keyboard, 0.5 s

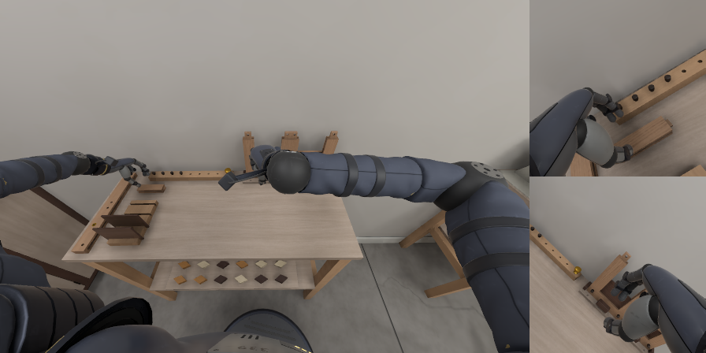R -16 369 355, -8 96 28, -26 -29 92, 34, tips 15 22 125, 24 71 126, 6 71 125, -10 40 66, -22 39 59. L -516 553 503, 22 98 1, -6 2 -100, 45, tips 15 -17 125, 23 -77 126, 6 -77 125, -10 -40 66, -21 -40 59. Base. Head 12 47. Camera 616, 0 73 68, 100 0 0

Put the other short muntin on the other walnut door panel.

R> x1 L> a15 f5 s12 k1 q4 l2
